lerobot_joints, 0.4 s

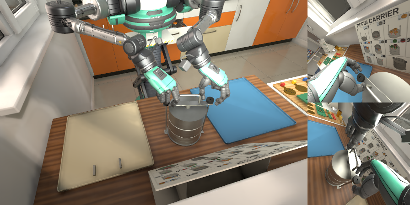R joints 106 49 -104 93 87 -46 15, 593 -150 207, 0 1 -100, 84 54 1, 34, tips 15 22 124, 24 71 125, 7 71 126, -10 40 66, -21 39 59. L joints 94 -3 -88 48 50 -93 94, 650 2 208, 1 0 -100, -72 -70 0, 35, tips 15 -22 125, 24 -72 126, 7 -72 125, -10 -40 66, -22 -39 60. Torso joints 255. Base. Camera 987 -325 624, -68 22 -70, 35 94 -5
{"right_j1.pos": 105.6, "right_j2.pos": 48.7, "right_j3.pos": -103.9, "right_j4.pos": 93.2, "right_j5.pos": 87.1, "right_j6.pos": -46.0, "right_j7.pos": 14.5, "right_grip.pos": 36, "right_thumb_x.pos": 15.3, "right_thumb_y.pos": 21.7, "right_thumb_z.pos": 124.3, "right_index_x.pos": 24.0, "right_index_y.pos": 71.4, "right_index_z.pos": 125.5, "right_middle_x.pos": 6.5, "right_middle_y.pos": 70.9, "right_middle_z.pos": 125.6, "right_ring_x.pos": -9.8, "right_ring_y.pos": 40.1, "right_ring_z.pos": 65.9, "right_little_x.pos": -21.1, "right_little_y.pos": 39.4, "right_little_z.pos": 59.2, "left_j1.pos": 94.5, "left_j2.pos": -2.8, "left_j3.pos": -88.4, "left_j4.pos": 48.1, "left_j5.pos": 50.3, "left_j6.pos": -92.5, "left_j7.pos": 94.3, "left_grip.pos": 36, "left_thumb_x.pos": 15.1, "left_thumb_y.pos": -22.0, "left_thumb_z.pos": 124.6, "left_index_x.pos": 24.2, "left_index_y.pos": -71.6, "left_index_z.pos": 125.9, "left_middle_x.pos": 6.5, "left_middle_y.pos": -71.9, "left_middle_z.pos": 125.2, "left_ring_x.pos": -9.6, "left_ring_y.pos": -40.3, "left_ring_z.pos": 66.3, "left_little_x.pos": -21.6, "left_little_y.pos": -38.7, "left_little_z.pos": 60.1, "t1.pos": 254.9, "forward.pos": 0.0, "left.pos": 0.0, "turn_left.pos": 0.0}

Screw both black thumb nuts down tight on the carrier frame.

{"right_j1.pos": 105.6, "right_j2.pos": 48.8, "right_j3.pos": -103.9, "right_j4.pos": 93.2, "right_j5.pos": 87.1, "right_j6.pos": -45.9, "right_j7.pos": 14.5, "right_grip.pos": 36, "right_thumb_x.pos": 15.2, "right_thumb_y.pos": 21.6, "right_thumb_z.pos": 124.0, "right_index_x.pos": 23.9, "right_index_y.pos": 70.8, "right_index_z.pos": 125.4, "right_middle_x.pos": 6.5, "right_middle_y.pos": 71.0, "right_middle_z.pos": 125.5, "right_ring_x.pos": -9.9, "right_ring_y.pos": 40.0, "right_ring_z.pos": 65.9, "right_little_x.pos": -20.8, "right_little_y.pos": 39.5, "right_little_z.pos": 59.2, "left_j1.pos": 94.4, "left_j2.pos": -3.0, "left_j3.pos": -88.5, "left_j4.pos": 47.9, "left_j5.pos": 50.3, "left_j6.pos": -92.8, "left_j7.pos": 94.3, "left_grip.pos": 36, "left_thumb_x.pos": 15.2, "left_thumb_y.pos": -21.4, "left_thumb_z.pos": 124.5, "left_index_x.pos": 24.1, "left_index_y.pos": -71.0, "left_index_z.pos": 125.8, "left_middle_x.pos": 6.5, "left_middle_y.pos": -72.7, "left_middle_z.pos": 125.1, "left_ring_x.pos": -9.6, "left_ring_y.pos": -40.4, "left_ring_z.pos": 66.4, "left_little_x.pos": -21.5, "left_little_y.pos": -38.7, "left_little_z.pos": 60.0, "t1.pos": 254.9, "forward.pos": -0.1, "left.pos": 0.1, "turn_left.pos": 0.0}
